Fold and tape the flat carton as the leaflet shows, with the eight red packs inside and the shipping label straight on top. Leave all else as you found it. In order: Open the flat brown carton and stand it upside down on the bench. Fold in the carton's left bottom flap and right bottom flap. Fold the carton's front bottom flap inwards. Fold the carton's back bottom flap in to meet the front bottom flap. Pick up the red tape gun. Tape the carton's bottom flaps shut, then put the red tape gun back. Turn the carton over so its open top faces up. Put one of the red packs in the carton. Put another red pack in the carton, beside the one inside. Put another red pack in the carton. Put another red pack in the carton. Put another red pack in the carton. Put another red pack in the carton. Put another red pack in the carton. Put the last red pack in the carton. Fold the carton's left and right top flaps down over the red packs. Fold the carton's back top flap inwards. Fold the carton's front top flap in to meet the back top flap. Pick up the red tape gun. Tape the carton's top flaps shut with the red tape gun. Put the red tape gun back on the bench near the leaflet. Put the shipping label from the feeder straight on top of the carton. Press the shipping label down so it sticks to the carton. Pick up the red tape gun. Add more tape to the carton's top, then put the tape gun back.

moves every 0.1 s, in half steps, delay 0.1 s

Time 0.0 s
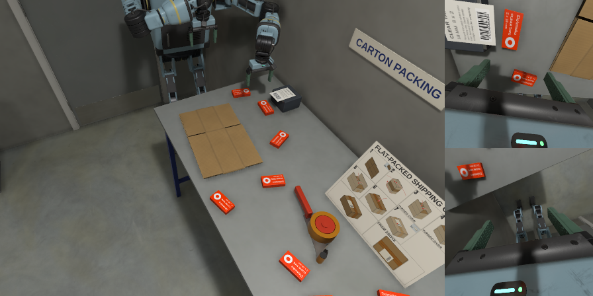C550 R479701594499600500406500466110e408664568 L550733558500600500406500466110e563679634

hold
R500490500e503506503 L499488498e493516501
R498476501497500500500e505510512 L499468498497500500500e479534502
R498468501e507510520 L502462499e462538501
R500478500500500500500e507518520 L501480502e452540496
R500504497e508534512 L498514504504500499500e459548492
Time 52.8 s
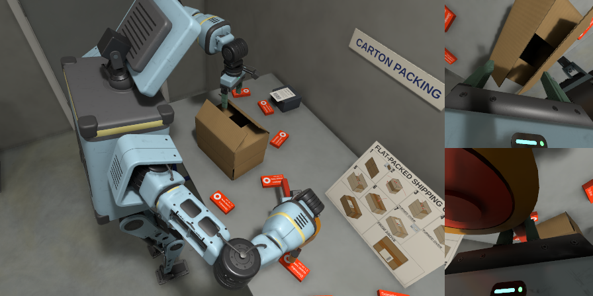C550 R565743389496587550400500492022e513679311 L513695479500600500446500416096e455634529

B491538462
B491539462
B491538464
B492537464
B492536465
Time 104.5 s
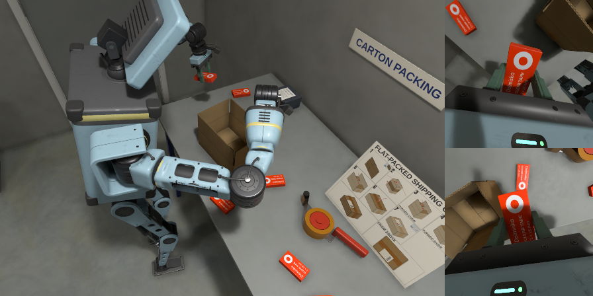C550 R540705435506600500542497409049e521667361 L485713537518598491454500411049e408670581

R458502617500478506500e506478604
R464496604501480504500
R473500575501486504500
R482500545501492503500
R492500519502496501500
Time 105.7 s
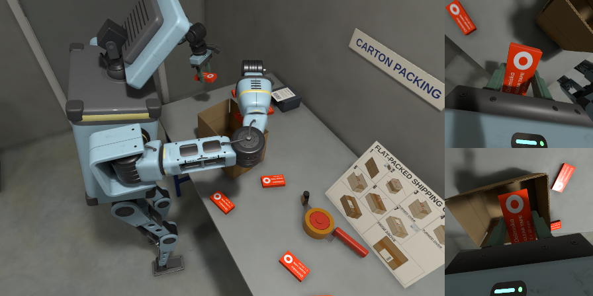C550 R528705466500600500560500420049e522664389 L485713537518598490454500411049e408670581

R501498498
hold
hold
hold
R499518502
R497542501
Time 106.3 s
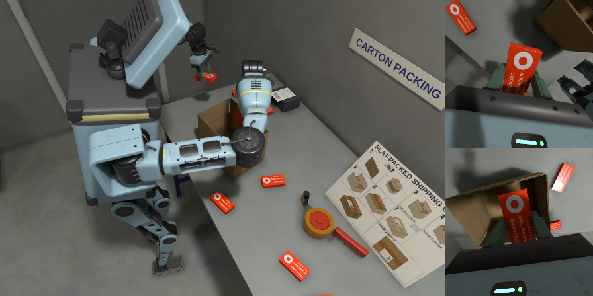C550 R528705465500600501560500420049e522664389 L485713537518598490454500411049e408670581

R495580503
R497610503500502500500e501554498
R497632501e496562499
R500638500e494568500
R500638500e491570503
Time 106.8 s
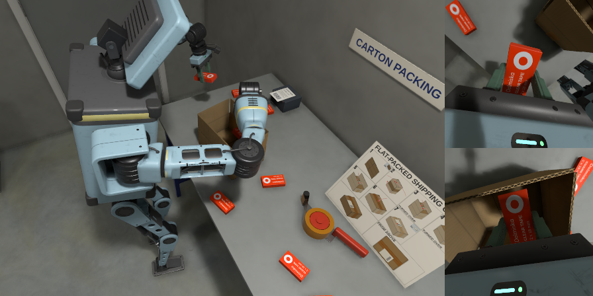C550 R527732466500600500559500419049e522676389 L485713537518598490454500411049e408670581

R498634499500500500500e487568507
R500606500e487552509
R500578500
R500556500
R500540500500500500512
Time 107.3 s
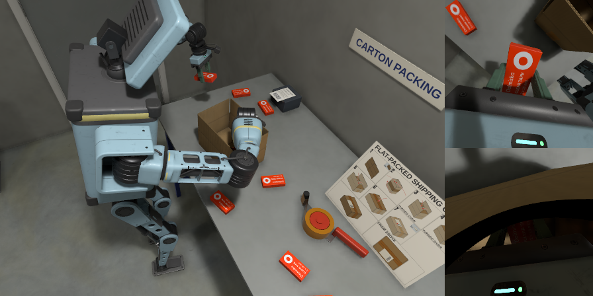C550 R527761466500600500559500419049e519691390 L485713537518598490454500411049e408670581

R500522500
hold
hold
R500498500
R500482500
R500460500
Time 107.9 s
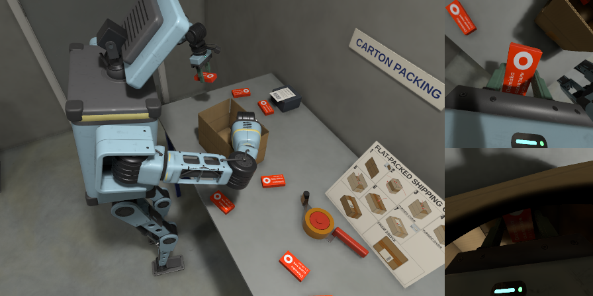C550 R527765466500600500559500419061e518694390 L485713537518598490454500411049e408670581

R500426500
R502394501e515444492 L501500498
R500372500e517432493 L507498485499492502500
R500366500e514430496 L518496470499482504500
R500366500e508432500 L534494444500464506500
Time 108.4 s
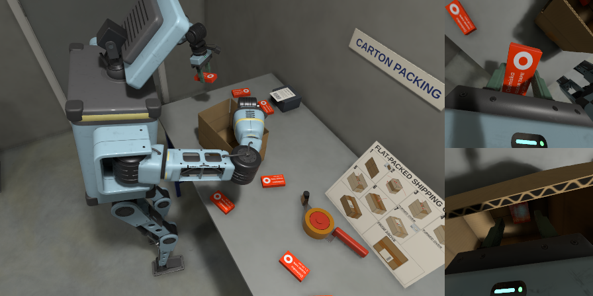C550 R527743466500600500559500419061e521683389 L485713536518598491456500410049e410670581

R502364494500502500513e505430497 L549492417501448511500
R512390462500512500500e506444468 L559490397500436513500
R526424422499524502500e507464431 L564490388498430512500
R538460390499534502500e501484400 L565488384498428512500e640486426
R543486375500540500500e494496385 L561488385498430514500e627482414
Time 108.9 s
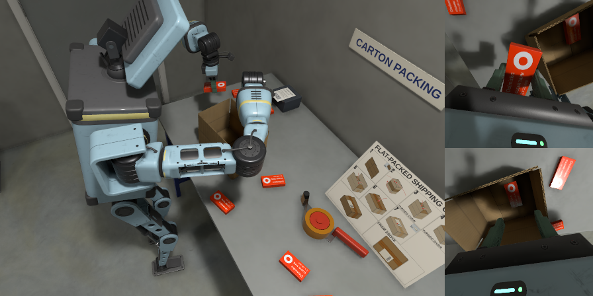C550 R531711455500600500549500413061e523667375 L500711511510599498509497400049e448669568

R543500369500544500500 L556488392498434512500e609484410
R543502367500544500500 L550492405499440510500e589488414
R544500369499542502500 L538494430500456508500
R544498369500542500500 L524496457499472504500
R543500369498542499500 L510498480
